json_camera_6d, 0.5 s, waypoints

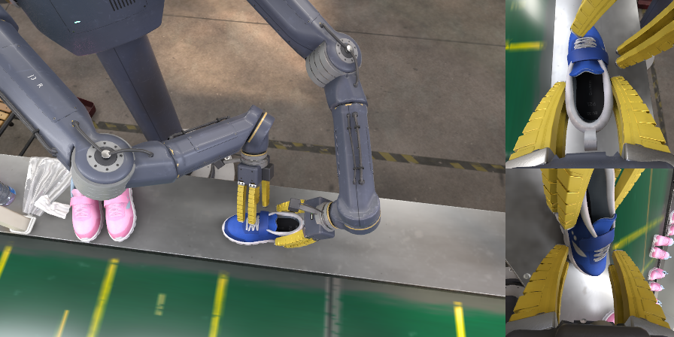R 3 115 916, 0 90 44, -39 40 -83, 71. L 78 154 916, -64 27 72, 7 -91 40, 67. Camera 952, 0 -40 -91
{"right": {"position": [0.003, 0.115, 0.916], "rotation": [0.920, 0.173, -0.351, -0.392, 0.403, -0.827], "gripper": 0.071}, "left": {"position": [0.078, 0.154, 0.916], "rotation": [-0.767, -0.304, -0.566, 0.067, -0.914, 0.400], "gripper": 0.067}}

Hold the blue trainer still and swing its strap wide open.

{"right": {"position": [0.002, 0.125, 0.913], "rotation": [0.920, 0.172, -0.352, -0.392, 0.403, -0.827], "gripper": 0.070}, "left": {"position": [0.078, 0.154, 0.915], "rotation": [-0.766, -0.311, -0.563, 0.074, -0.912, 0.403], "gripper": 0.046}}
